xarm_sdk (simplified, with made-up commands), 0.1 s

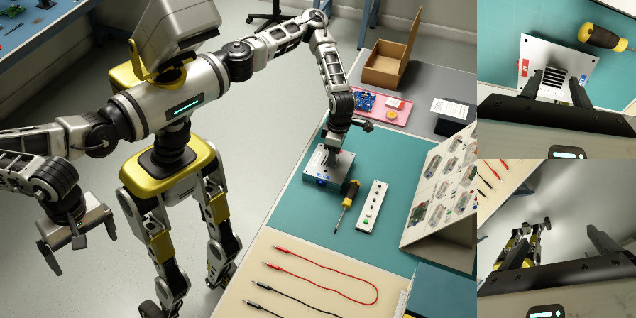R 309 -394 1199, 0 0 -100, 0 -100 0, 110. L 298 392 926, 0 0 -100, 44 -90 0, 52. Base. Camera 936 -515 2005, -54 45 -71, 65 76 -2
right.set_servo_cartesian([309.3, -394.1, 1199.1, -180.0, 0.0, 0.1])
right.set_gripper_position(850)
left.set_servo_cartesian([297.9, 392.1, 926.0, 179.8, -0.2, 26.4])
left.set_gripper_position(400)
base.move(0.0, 0.0, 0.0)

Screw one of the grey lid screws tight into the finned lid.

right.set_servo_cartesian([309.8, -394.1, 1198.9, -180.0, 0.0, 0.1])
left.set_servo_cartesian([334.5, 398.6, 934.9, 179.8, -0.2, 40.4])
